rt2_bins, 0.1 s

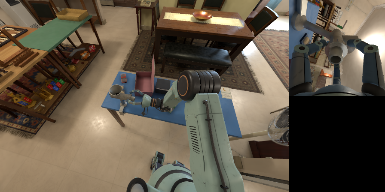R 305 471 916, -20 98 0, 5 1 100, 60, tips 0 -38 147, 33 19 146, -33 19 146. Base. Camera 35 238 1509, 47 22 -85, 41 -91 0

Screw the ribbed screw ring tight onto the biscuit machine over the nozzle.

0 128 128 128 128 129 128 159 128 130 128 127 128 128 129 127 128 128 128 128
